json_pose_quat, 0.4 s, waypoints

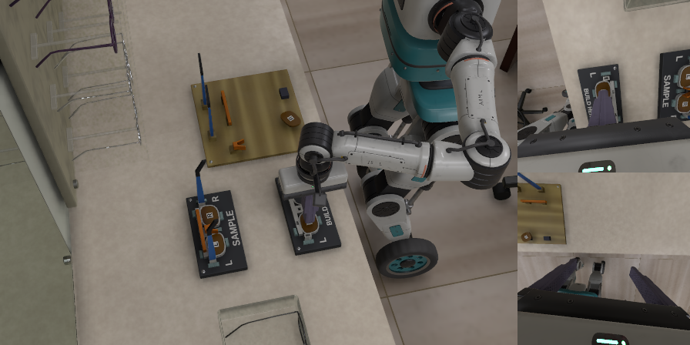R 390 -155 246, 0 0 -100, 0 -100 0, 128. L 394 491 36, 0 0 -100, 99 14 0, 0. Base. Camera 558 1235 1302, -4 -56 -83, -100 9 -1
{"right": {"position": [0.390, -0.155, 0.246], "rotation": [0.000, 1.000, 0.000, -0.001], "gripper": 0.128}, "left": {"position": [0.394, 0.491, 0.036], "rotation": [0.001, -0.658, -0.753, 0.001], "gripper": 0.000}, "base": [0.000, 0.000, 0.000]}

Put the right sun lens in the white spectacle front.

{"right": {"position": [0.389, -0.156, 0.247], "rotation": [-0.001, 1.000, 0.000, 0.000]}, "left": {"position": [0.396, 0.412, 0.082], "rotation": [-0.001, -0.611, -0.792, -0.002], "gripper": 0.040}}
